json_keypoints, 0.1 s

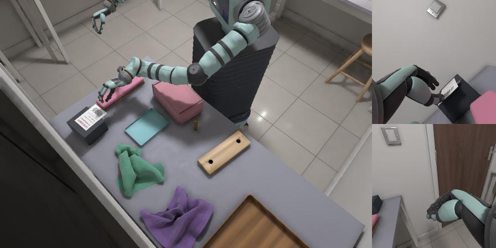R 655 -180 160, 24 74 -63, 95 -31 0, 0, tips 13 37 105, 18 45 106, 3 42 106. L 728 196 110, 63 35 -69, -61 -33 -72, 21, tips 12 -23 105, 18 -56 105, 3 -56 106. Base. Camera 660 919 988, -21 -47 -86, -93 37 3
{"right": {"points": [625.9, -268.8, 235.4, 645.4, -177.1, 159.8, 664.4, -183.3, 159.8], "thumb": [12.5, 37.2, 104.6], "index": [18.1, 45.5, 105.6], "middle": [3.1, 42.1, 105.5]}, "left": {"points": [651.9, 154.4, 192.8, 715.3, 189.3, 94.9, 739.9, 202.9, 124.1], "thumb": [12.3, -22.6, 105.0], "index": [17.7, -55.7, 105.5], "middle": [3.5, -55.8, 105.9]}, "base": [0.0, 0.0, 0.000]}

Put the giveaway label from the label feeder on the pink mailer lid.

{"right": {"points": [625.8, -268.8, 235.5, 645.4, -177.1, 159.9, 664.4, -183.3, 159.9], "thumb": [12.7, 40.8, 103.5], "index": [17.7, 43.5, 104.9], "middle": [3.2, 40.7, 104.9]}, "left": {"points": [659.5, 160.1, 167.3, 725.2, 195.9, 71.3, 749.0, 209.1, 101.1], "thumb": [12.2, -22.9, 105.0], "index": [17.8, -55.3, 105.5], "middle": [3.5, -56.3, 105.9]}, "base": [0.0, -0.1, 0.000]}
